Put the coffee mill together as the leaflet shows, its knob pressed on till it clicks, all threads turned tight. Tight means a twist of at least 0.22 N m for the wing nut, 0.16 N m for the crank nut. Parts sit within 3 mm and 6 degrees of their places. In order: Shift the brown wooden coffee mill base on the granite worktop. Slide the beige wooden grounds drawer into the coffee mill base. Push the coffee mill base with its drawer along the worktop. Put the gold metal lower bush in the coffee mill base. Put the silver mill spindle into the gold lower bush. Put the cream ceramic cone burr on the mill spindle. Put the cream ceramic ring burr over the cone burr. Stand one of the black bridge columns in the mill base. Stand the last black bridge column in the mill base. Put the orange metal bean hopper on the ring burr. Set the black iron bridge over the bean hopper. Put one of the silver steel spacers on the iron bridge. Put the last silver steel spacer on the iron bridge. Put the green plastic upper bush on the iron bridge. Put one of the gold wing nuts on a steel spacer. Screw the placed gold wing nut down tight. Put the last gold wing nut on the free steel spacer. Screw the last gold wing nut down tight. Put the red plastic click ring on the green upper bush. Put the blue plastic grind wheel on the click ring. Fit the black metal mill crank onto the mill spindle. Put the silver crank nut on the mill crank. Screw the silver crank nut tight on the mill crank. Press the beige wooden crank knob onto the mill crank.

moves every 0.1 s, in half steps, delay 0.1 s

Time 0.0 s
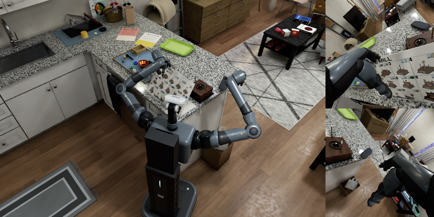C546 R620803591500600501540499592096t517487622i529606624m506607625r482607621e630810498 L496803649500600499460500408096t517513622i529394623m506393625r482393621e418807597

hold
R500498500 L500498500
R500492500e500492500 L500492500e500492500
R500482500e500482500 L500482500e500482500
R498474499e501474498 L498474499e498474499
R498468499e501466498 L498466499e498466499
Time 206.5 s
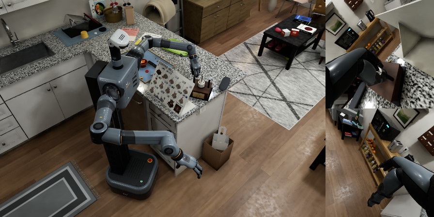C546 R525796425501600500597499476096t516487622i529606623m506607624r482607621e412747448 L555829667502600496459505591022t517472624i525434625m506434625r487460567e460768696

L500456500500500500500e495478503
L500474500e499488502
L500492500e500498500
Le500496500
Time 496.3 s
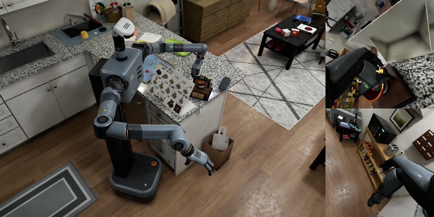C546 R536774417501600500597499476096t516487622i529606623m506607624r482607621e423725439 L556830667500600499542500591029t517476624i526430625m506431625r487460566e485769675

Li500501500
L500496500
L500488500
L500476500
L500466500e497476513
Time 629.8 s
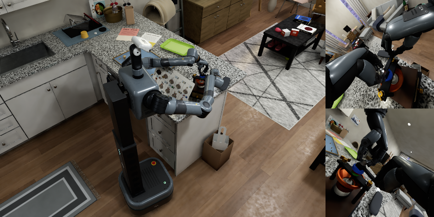C546 R589821651504582557505443582000t517537623i524548623m506556625r486543556e553785522 L571819661500600499415499447022t516473623i525435624m506435623r487460560e462794661

L501500498502414501500m500503501
L501500496503458503500t501493499i500501500m500500499
L501502498503510503500t501486497i500506499m500503498r500500498
L500502500502562501500t501483495i499508498m500505497r500500497
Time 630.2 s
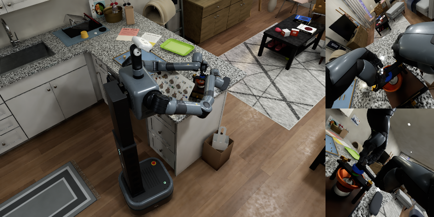C546 R589821651504582557505442582000t517537623i524548623m506556625r486543556e553785523 L572819660500600500448500415020t517471623i525433624m506436624r487460566e472797653

L500500503499596502500t501488497i500505499
L500500503499606502500t501487496m500507497r500500497e446476544
L502500501500608500500t501486495i500505498m500508497r500500497
L503500500498610499500t501484495i500506498
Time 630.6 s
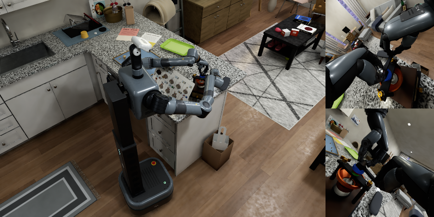C546 R589821651504582557505443582000t517536623i524548623m506556625r486543556e553785522 L571820660499600500405499468016t517469623i525436624m506436624r487460563e463794661

L503498500498608499500t501483495i500507498m500509497r500500497
L503498500498608499500
L504498501498608499500
L504498498497610500500r500499498
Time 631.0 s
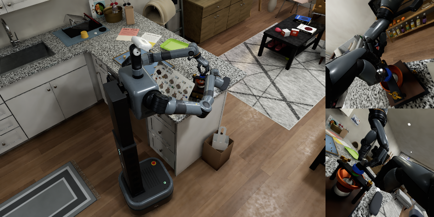C546 R589821651504582557505443582000t517536623i524548623m506556625r486543556e553785522 L571820660499600501412499547016t517469623i525437624m506437624r487460559e463787665

L505498497497606500500t500490497i500503499m500505498r500500499
L507498495498594499500t500499500i500501500m500501500r500500501
L505498494498582499500t500501500i500499500m500499500
L504498495499528502500t499501500i500498500m500498500
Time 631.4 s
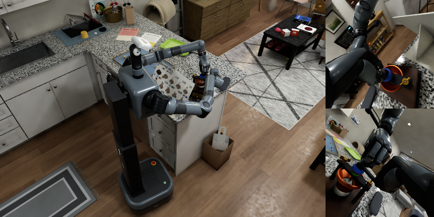C546 R589821651504582557505443582000t517536623i524548623m506556625r486543556e553784522 L571820661500600500467500594018t518471624i525436624m506437624r487460559e481777659

L503498497499462502500m500497500
L497498500500424500500m500498500
L494498501501406498500t500497499i500501500
L498498499501396498500
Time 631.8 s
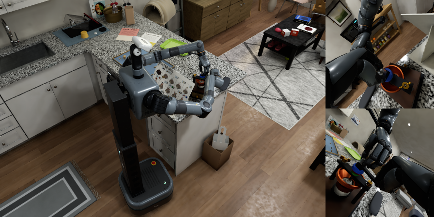C546 R589821651504582557505443582000t517536623i524548623m506556625r486543556e553785523 L572820661499600500440499580022t517473624i525435624m506434624r487460560e478779660

L503500497500392500500t500498499
L503500497498392499500t500498499
L501500498500392497500t501497499
L501502498501394498500
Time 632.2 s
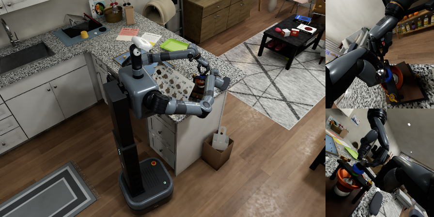C546 R589821651504582557505443582000t517536623i524548623m506556625r486543556e553785522 L571819660499600500401499510021t517473623i525436624m506434624r487460560e461787666

L503502500500394500500
L503502500500392500500t500501501i500497501m500502501r500500507
L503500500502392501500t499502501m500503501
L502500501503406503500m500504501
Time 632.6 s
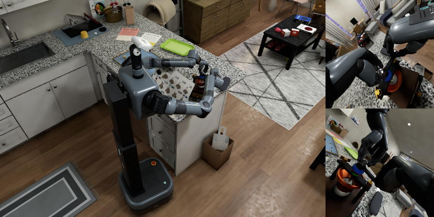C546 R589821651504582557505443582000t517536623i524548623m506556625r486543556e553785522 L571819660500600498424499435022t517473623i525434624m506435624r487460563e464793661

L500502500503446503500t500494499i500503499m500501499r500500501
L500502500502496501500t501486496i499507498m500504497r500500498
L499502502502552501500t502482495i499509498m500507496r500500497
L497500503502590501500t501489497i500505499m500506498r500500497
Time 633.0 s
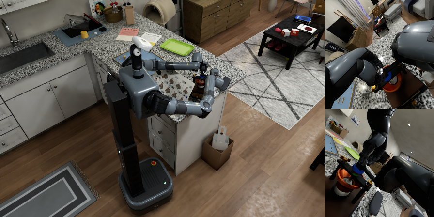C546 R589821651504582557505442582000t517536623i524548623m506556625r486543556e553785523 L572820660500600499442499419018t517470623i525437624m506436624r487460565e472795655

L499500504500604500500t501489497m500507498r500500497e444476544
L500500503500608500500t500487496i500506498m500508497r500500497
L500500503500610500500t500485495i499507498m500509496r500500497
L502500501497608500500r500500497
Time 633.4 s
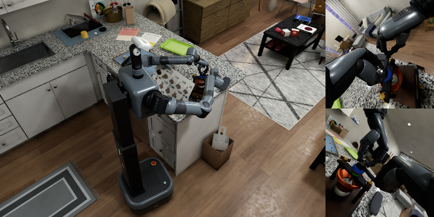C546 R589821651504582557505443582000t517536623i524548623m506556625r486543556e553785522 L571820660499600500401499484016t518469623i525437624m506436624r487460561e460791664

L503498503497608500500m500508497
L504498501498608499500r500499498
L503498500498608499500
Rt501510497 L504498498498606499500t500490497i500504499m500505498
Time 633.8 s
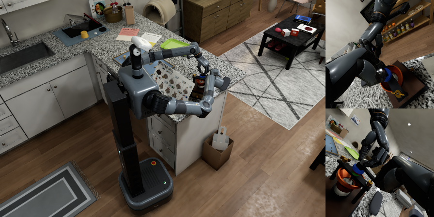C546 R589821651504582557505443582000t517536623i524548623m506556625r486543556e553785522 L571820660499600500421499561016t518469623i525438624m506437624r487459558e465783666

L505498497497598500500t500498500i500501500m500501500r500501501
L505498497499588502500t500501500i500499500m500499500
L504498495500540500500i500498500m500498500
L504498495500472500500
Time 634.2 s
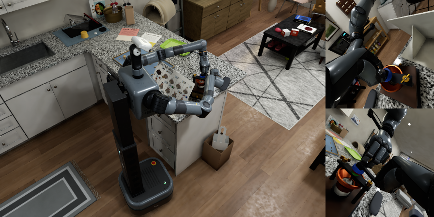C546 R589821651504582557505443582000t517536623i524548623m506556625r486543556e553784522 L572820661500600500475500597020t519473623i525437624m506436624r487460559e486773656

L498498499500430500500t499498499
L496498502500410500500t499497499
L497498500500398500500t500497499
L501500498500396500500t500497500
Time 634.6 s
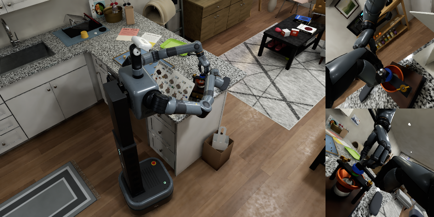C546 R589821651504582557505443582000t517536623i524548623m506556625r486543556e553785522 L571820661499600500428499569021t518473623i525435624m506435624r487460559e473780663

L503500497500396500500t500497500i500501500
L501500498500396497500
L501502498500394497500t501497499
L503502500500392500500t501497499
